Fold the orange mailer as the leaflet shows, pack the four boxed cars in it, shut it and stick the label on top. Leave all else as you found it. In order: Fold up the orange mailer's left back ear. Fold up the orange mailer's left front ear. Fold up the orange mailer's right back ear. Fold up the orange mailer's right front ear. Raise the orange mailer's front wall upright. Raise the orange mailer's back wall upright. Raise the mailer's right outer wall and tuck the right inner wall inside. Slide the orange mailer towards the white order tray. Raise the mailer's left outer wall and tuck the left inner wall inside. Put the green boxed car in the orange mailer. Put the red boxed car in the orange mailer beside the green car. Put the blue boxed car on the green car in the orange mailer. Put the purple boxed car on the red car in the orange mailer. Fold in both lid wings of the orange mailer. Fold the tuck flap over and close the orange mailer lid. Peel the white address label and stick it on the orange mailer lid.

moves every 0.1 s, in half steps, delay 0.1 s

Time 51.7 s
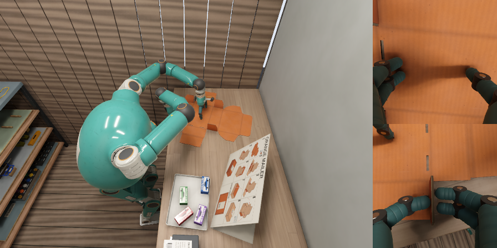C548 R493745472545588487473500404004t500487630i512507631m488508631e501670418 L530749500515599500475504403092t500555645i512445646m488447647e462689543

R517494502502500507500t500500499i500499500m500499500 Lt500504500m500499501
R521492497506500521500t500503497i500497497m500498498
R524494497509500529500t500508495i500494495m500495496 Lm500498501
R524494497509500532500t500511493i500491494m500492494
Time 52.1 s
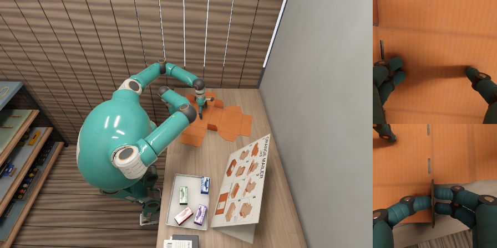C548 R496743472536593490473500404000t500488629i512506630m488505630e508670412 L530749500515599500475504403092t500556645i512445646m488447647e462689544

R522496495508500531500t500509495m500493496
R522496495509500532500t500510495m500492496 Lm500497501
R524498497509500532500i500491496 Lt500502501m500497502
R525500495509500532500t500510494 Lm500496502
